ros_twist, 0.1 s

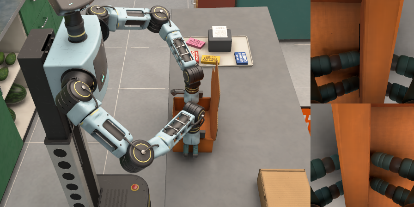R 440 -119 860, -6 -4 -100, 3 100 -4, 19, tips 19 -18 109, 19 17 109, -19 17 109, -19 -18 109. L 447 120 860, -5 4 -100, 2 100 4, 4, tips 19 12 106, 19 -8 103, -19 -9 104, -19 12 106. Base. Camera 405 -1112 2070, -7 73 -68, 100 4 -5

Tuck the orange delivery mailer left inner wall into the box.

right_twist: {linear: {x: 0.000, y: 0.000, z: 0.000}, angular: {x: 0.00, y: 0.00, z: 0.00}}
right_gripper: {position: 0.019}
right_thumb: {thumb_x: 0.000, thumb_y: 0.000, thumb_z: 0.000}
right_index: {index_x: 0.000, index_y: 0.000, index_z: 0.000}
right_middle: {middle_x: 0.000, middle_y: 0.000, middle_z: 0.000}
right_ring: {ring_x: 0.000, ring_y: 0.000, ring_z: 0.000}
left_twist: {linear: {x: 0.000, y: 0.000, z: 0.000}, angular: {x: 0.00, y: 0.00, z: 0.00}}
left_gripper: {position: 0.011}
left_thumb: {thumb_x: 0.000, thumb_y: 0.016, thumb_z: 0.002}
left_index: {index_x: 0.000, index_y: -0.015, index_z: 0.001}
left_middle: {middle_x: 0.000, middle_y: 0.000, middle_z: 0.000}
left_ring: {ring_x: 0.000, ring_y: 0.017, ring_z: -0.001}
cmd_vel: {linear: {x: 0.000, y: 0.000}, angular: {z: 0.00}}
